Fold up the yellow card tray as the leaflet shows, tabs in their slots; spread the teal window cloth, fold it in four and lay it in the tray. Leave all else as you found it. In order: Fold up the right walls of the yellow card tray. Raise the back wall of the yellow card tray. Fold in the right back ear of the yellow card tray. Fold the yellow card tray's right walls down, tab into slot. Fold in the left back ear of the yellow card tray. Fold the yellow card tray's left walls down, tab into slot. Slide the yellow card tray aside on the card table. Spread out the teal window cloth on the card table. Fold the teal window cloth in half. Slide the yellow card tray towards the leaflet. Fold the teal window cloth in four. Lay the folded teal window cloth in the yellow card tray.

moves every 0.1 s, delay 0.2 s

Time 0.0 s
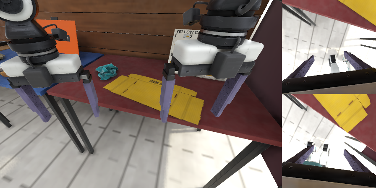C538 R529556300500600500599500513128e602502284 L448566308500600500599500514128e387511266 E492537

hold
R500498500 L500498500
R500493500e500493500 L500493500e500493500
R500485500e500484500 L500485500e500485500
R500479500e500479500 L500479500e500479500
R500475500e499478500 L500475500e501477500
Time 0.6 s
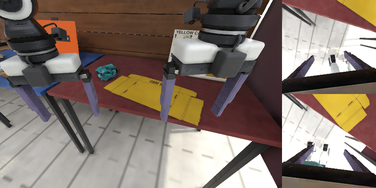C538 R529556300500600500599500513128e602502284 L448565308500600500599500514128e387511266 E492537

R500476500e499478500 L500476500e501478500
R500477500e499479500 L500477500e500479500
R500479500e500480500 L500479500e500480500
R500481500e500480500 L500481500e500480500
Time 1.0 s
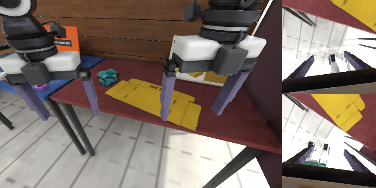C538 R529554300500600500599500513128e601501284 L448564308500600500599500514128e388511266 E492537

R500481500e500480500 L500481500e500480500
R500480500e500480500 L500480500e500480500
R500481500e500480500 L500481500e500480500
R500481500e500480500 L500481500e500480500
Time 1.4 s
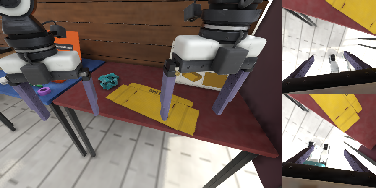C538 R529554300500600500599500513128e601501284 L448564308500600500599500514128e388510266 E492537

R500483500e501481500 L500483500e499481500
R500488500e501484501 L500488500e499485500
hold
hold
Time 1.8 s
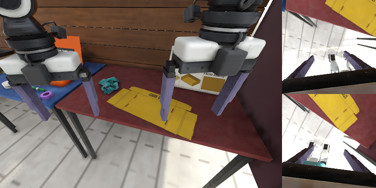C537 R529556300500600500599500513128e602502284 L448565308500600500599500514128e387511266 E492537

hold
hold
hold
B501500501
B506500506
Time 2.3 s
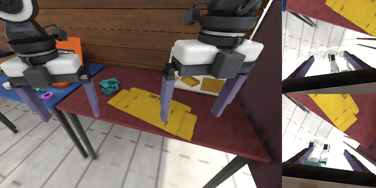C537 R529556300500600500599500513128e602502284 L448566308500600500599500514128e387511266 E492537

B516500516
B527501528
B537501538
L498501501 B546502547
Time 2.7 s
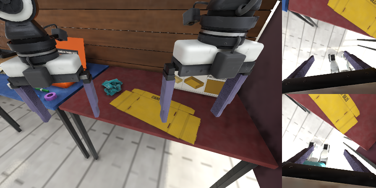C537 R529556301500600500599500513128e601502285 L448566308500600500599500514128e387511266 E492537

R499500501 B553503555
B559503561
B563503564
B565504567
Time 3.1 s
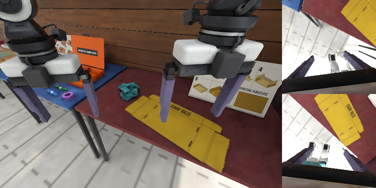C537 R529556301500600500599500513128e601502285 L448566308500600500599500514128e387511266 E492537

B565505568
B564504566
B561504563
B556503558
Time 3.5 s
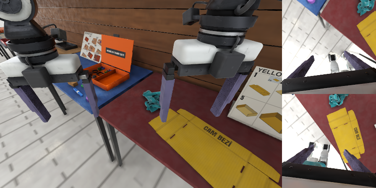C538 R529556301500600500599500513128e604502278 L448566308500600500599500514128e389511265 E492537

B549503552
B542502544
B533501534
B523500524
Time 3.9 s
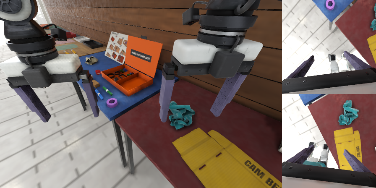C538 R529556300500600500599500513128e602502284 L448566308500600500599500514128e387511265 E492537

L501499499 B512500513
R501499498 L501499499 B504500503
B500500493
R501500499 B499500485
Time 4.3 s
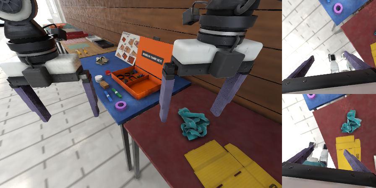C538 R529556300500600500599500513128e602502284 L448566308500600500599500514128e387511266 E492537

B500500477
L501500500 B500500470
B500500463
R501500500 B501500456
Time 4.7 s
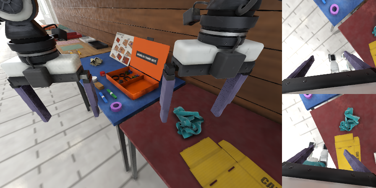C538 R529556300500600500599500513128e602502284 L448566308500600500599500514128e387511266 E492537

B501500449
L500500501 B500500442
B500500437
B500500432
